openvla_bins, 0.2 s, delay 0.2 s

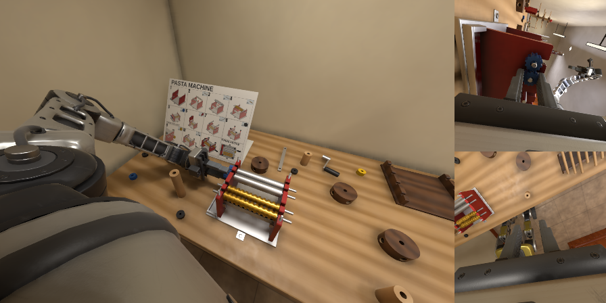R 370 25 55, 0 74 67, 77 43 -48, 31. L -8 72 498, 91 28 -31, 0 -74 -67, 23. Base. Head 40 42. Camera 1322, 0 -74 -67

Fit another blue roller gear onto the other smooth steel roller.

128 128 128 128 128 128 72 128 128 128 128 128 128 0 128 128 128 128 128
